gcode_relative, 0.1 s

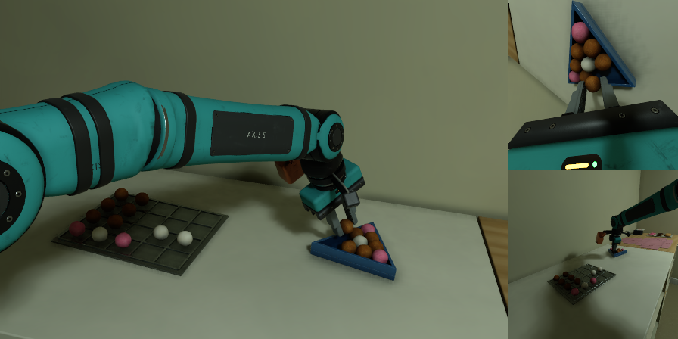R 967 -134 63, 41 -18 -89, -82 35 -45, 27. Camera 166 -444 558, 76 50 -42, 56 -83 5

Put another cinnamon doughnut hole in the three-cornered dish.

G91 G1 X-0.3 Y0.1 Z-3.8 A0.0 B0.0 C0.0 S26.6
